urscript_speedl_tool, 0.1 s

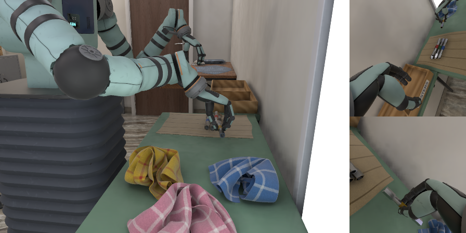R 123 239 693, 13 99 -1, 99 -13 -9, 6, tips 12 29 105, 17 47 106, 4 49 105. L 76 104 1133, 0 100 0, -83 0 56, 39, tips 13 -13 104, 18 -66 105, 4 -65 105. Base. Camera 297, 0 29 96, 100 1 0

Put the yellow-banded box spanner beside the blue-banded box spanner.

speedl(in_tool([0.180, -0.027, -0.010, -0.22, -0.01, 0.07]), a=5) # right
rq_move(255) # right
set_thumb([0.000, 0.000, 0.000]) # right
set_index([0.000, 0.000, 0.000]) # right
set_middle([0.000, 0.000, 0.000]) # right
speedl(in_tool([0.000, 0.000, 0.000, 0.00, 0.00, 0.00]), a=5) # left
rq_move(131) # left
set_thumb([0.000, 0.000, 0.000]) # left
set_index([0.000, 0.000, 0.000]) # left
set_middle([0.000, 0.000, 0.000]) # left
set_base([0.000, 0.000, 0.00])
